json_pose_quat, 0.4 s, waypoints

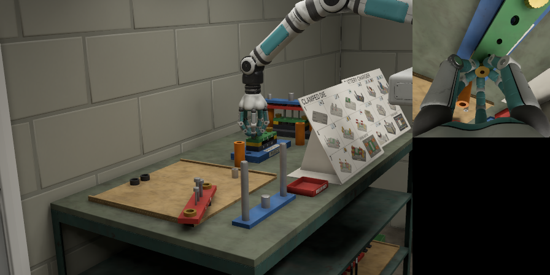R 740 -55 97, 1 0 -100, -94 35 -1, 23, tips 0 -20 146, 20 -8 147, 12 17 147, -12 14 145, -17 -5 145. Base. Camera -247 1588 544, 58 -78 -23, -81 -58 -4
{"arm": {"position": [0.740, -0.055, 0.097], "rotation": [0.004, -0.568, 0.823, -0.002], "gripper": 0.023, "thumb": [0.000, -0.020, 0.146], "index": [0.020, -0.008, 0.147], "middle": [0.012, 0.017, 0.147], "ring": [-0.012, 0.014, 0.145], "little": [-0.017, -0.005, 0.145]}, "base": [0.000, 0.000, 0.000]}

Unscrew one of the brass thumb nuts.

{"arm": {"position": [0.740, -0.054, 0.098], "rotation": [0.002, -0.425, 0.905, 0.002], "gripper": 0.028, "thumb": [0.000, -0.022, 0.145], "index": [0.023, -0.008, 0.147], "middle": [0.014, 0.020, 0.146], "ring": [-0.014, 0.017, 0.144], "little": [-0.020, -0.006, 0.144]}}
